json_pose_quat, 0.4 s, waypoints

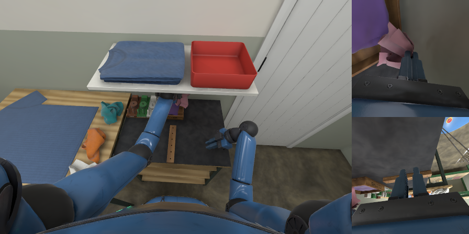R 430 -157 89, 0 60 -80, -100 0 0, 15. L 760 27 133, 72 -20 -66, 64 -18 75, 4. Head 3 54. Camera 103 4 794, 58 3 -81, 5 -100 0
{"right": {"position": [0.430, -0.157, 0.089], "rotation": [0.225, -0.670, 0.671, 0.225], "gripper": 0.015}, "left": {"position": [0.760, 0.027, 0.133], "rotation": [0.328, 0.728, 0.549, 0.249], "gripper": 0.004}, "head": [0.051, 0.950]}

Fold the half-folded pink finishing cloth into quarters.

{"left": {"position": [0.749, 0.012, 0.166], "rotation": [0.363, 0.718, 0.530, 0.268], "gripper": 0.000}, "head": [0.053, 0.949]}
